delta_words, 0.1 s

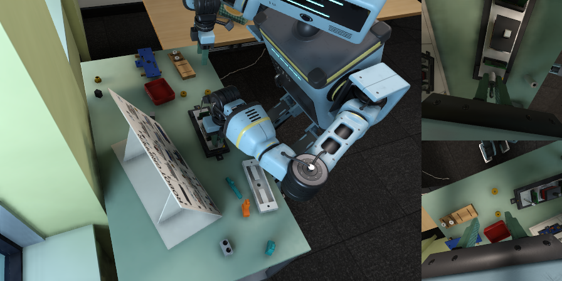R 30 691 874, 0 100 0, 24 0 -97, 55. L 97 821 588, -1 100 1, 94 0 35, 15. Base. Camera 874, 7 81 58, 100 -9 0

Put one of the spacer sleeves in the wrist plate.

R right 0 L down 2 tipaway 0 close 7 B500500500
